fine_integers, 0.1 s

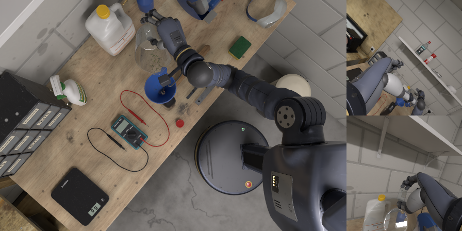R 477 -523 437, 57 -45 -69, 11 -79 61, 39, tips 14 19 124, 24 73 126, 6 74 125, -10 43 55, -22 42 51. L 359 53 690, 6 -99 -8, -100 -6 -7, 96, tips 15 12 123, 21 -106 124, 4 -106 125, -13 -107 122, -28 -104 102. Camera 436 -205 1198, -2 -7 -100, -100 8 1
47698,-52292,43682,24160,3908,7166,3944,1446,1919,12416,2436,7279,12577,639,7446,12516,-1042,4340,5542,-2213,4228,5074,35938,5251,68951,12834,-12933,12649,9600,1502,1195,12310,2112,-10563,12425,397,-10617,12531,-1256,-10692,12153,-2815,-10436,10223

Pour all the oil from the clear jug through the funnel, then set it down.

47611,-55203,42937,25750,3108,7287,2463,1795,5224,11412,2250,5714,12224,601,5794,11920,-1064,4374,5520,-2160,4174,5102,35907,5258,68955,12829,-12939,12649,9600,1501,1195,12310,2112,-10563,12425,397,-10616,12531,-1257,-10692,12154,-2815,-10436,10223
